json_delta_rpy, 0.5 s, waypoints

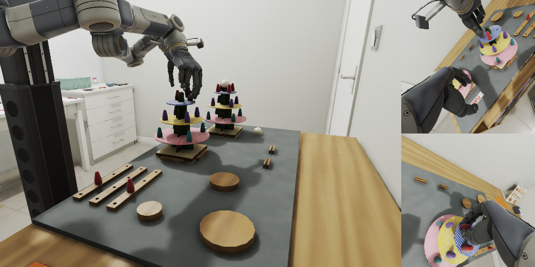R 482 117 212, -4 -7 -100, 85 -52 0, 11, tips 15 32 124, 24 58 126, 7 59 125, -10 40 64, -21 39 57. L 334 309 220, 0 0 -100, -94 33 0, 52, tips 15 -13 125, 23 -80 126, 6 -81 126, -10 -40 66, -21 -39 60. Base. Camera 822 -595 326, -38 88 -30, 92 39 0

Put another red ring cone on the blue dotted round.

{"right": {"position": {"x": 0.0, "y": -0.1, "z": 0.1}, "grip": 0.23, "thumb": {"thumb_x": -0.1, "thumb_y": -4.3, "thumb_z": 0.2}, "index": {"index_x": 0.1, "index_y": 7.0, "index_z": 0.0}, "middle": {"middle_x": 0.0, "middle_y": 6.0, "middle_z": 0.0}, "ring": {"ring_x": -0.1, "ring_y": 0.1, "ring_z": 0.0}, "little": {"little_x": 0.2, "little_y": 0.0, "little_z": -0.2}}, "left": {"thumb": {"thumb_x": 0.2, "thumb_y": -0.2, "thumb_z": 0.0}, "index": {"index_x": 0.0, "index_y": -0.2, "index_z": 0.0}, "middle": {"middle_x": 0.0, "middle_y": -0.1, "middle_z": 0.0}, "ring": {"ring_x": 0.0, "ring_y": 0.0, "ring_z": 0.1}, "little": {"little_x": 0.2, "little_y": 0.0, "little_z": 0.1}}, "base": {"forward": 0.0, "left": 0.1, "turn_left": 0.0}}
